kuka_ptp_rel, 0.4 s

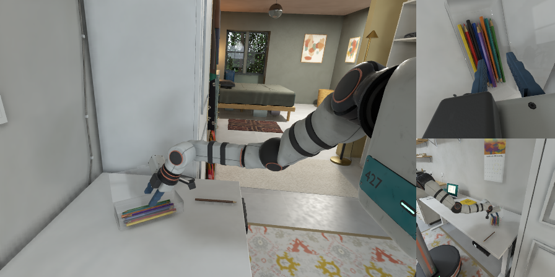R joints 22 39 57 -140 56 122, 527 -410 59, 47 -12 -87, 50 -78 38, 40. Torso joints 768. Camera 324 250 515, 4 -94 -33, -100 -6 4

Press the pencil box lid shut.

PTP_REL {A1 5.14, A2 3.14, A3 5.74, A4 -3.36, A5 10.93, A6 3.66}
GRIP(49.9)
